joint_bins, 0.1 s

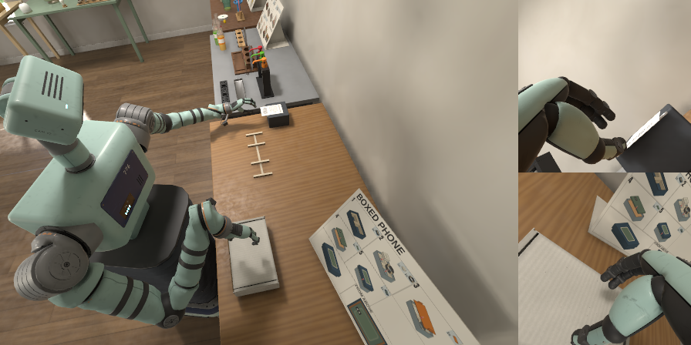R joints 35 12 -37 123 73 -154 114, 396 -44 934, -11 0 -99, 99 4 -11, 64, tips 13 1 104, 18 77 105, 3 78 105. L joints -17 43 28 68 -14 40 42, 341 692 884, 82 21 -53, -51 -14 -85, 22, tips 13 -22 104, 18 -57 105, 4 -57 105. Torso joints 274. Base. Camera 550 -334 1692, -13 59 -79, 99 10 -9

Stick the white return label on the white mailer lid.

128 128 128 128 128 128 128 202 128 128 128 128 128 128 128 128 128 136 130 124 117 125 134 125 70 128 128 128 128 128 128 128 128 128 128 128 128 128
